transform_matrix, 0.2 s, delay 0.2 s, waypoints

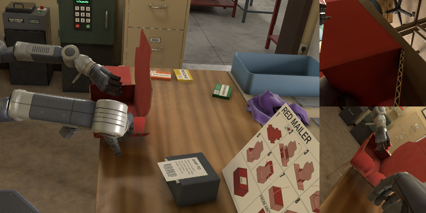R 561 -306 102, 22 21 -95, -10 98 19, 39, tips 15 21 125, 21 74 126, 4 74 126, -13 72 122, -28 75 109. L 583 117 49, 90 15 -40, -16 99 0, 0, tips 16 -37 106, 20 -51 106, 7 -45 62, -10 -43 55, -22 -42 51. Base. Camera 549 -1104 675, 12 86 -49, 99 -9 9
right matrix: -0.970 -0.097 0.223 0.561 -0.050 0.977 0.210 -0.306 -0.238 0.192 -0.952 0.102; gripper: 0.039; thumb: 0.015 0.021 0.125; index: 0.021 0.074 0.126; middle: 0.004 0.074 0.126; ring: -0.013 0.072 0.122; little: -0.028 0.075 0.109
left matrix: -0.396 -0.159 0.904 0.583 -0.061 0.987 0.147 0.117 -0.916 0.003 -0.400 0.049; gripper: 0.000; thumb: 0.016 -0.037 0.106; index: 0.020 -0.051 0.106; middle: 0.007 -0.045 0.062; ring: -0.010 -0.043 0.055; little: -0.022 -0.042 0.051
base: 0.000 0.000 0.000

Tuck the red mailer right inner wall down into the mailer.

right matrix: -0.971 -0.096 0.220 0.562 -0.050 0.977 0.208 -0.298 -0.235 0.191 -0.953 0.080; gripper: 0.023; thumb: 0.016 0.028 0.123; index: 0.021 0.069 0.125; middle: 0.004 0.071 0.125; ring: -0.013 0.070 0.122; little: -0.027 0.073 0.109
left matrix: -0.374 -0.142 0.917 0.584 -0.056 0.990 0.130 0.115 -0.926 -0.002 -0.378 0.042; thumb: 0.020 -0.055 0.095; index: 0.023 -0.035 0.095; ring: -0.010 -0.044 0.055; little: -0.021 -0.041 0.051
